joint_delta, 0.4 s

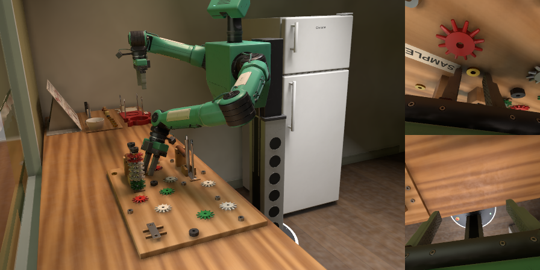R joints 108 32 -89 111 -73 94 -101, 493 -87 310, 0 0 -100, 0 -100 0, 110. L joints 73 56 -96 117 -136 78 93, 564 302 34, 41 20 -89, -41 91 1, 35. Torso joints 683. Base. Camera 768 1620 580, -30 -91 -30, -94 33 -4

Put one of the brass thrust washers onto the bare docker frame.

L500501500500501499499465 B500500500
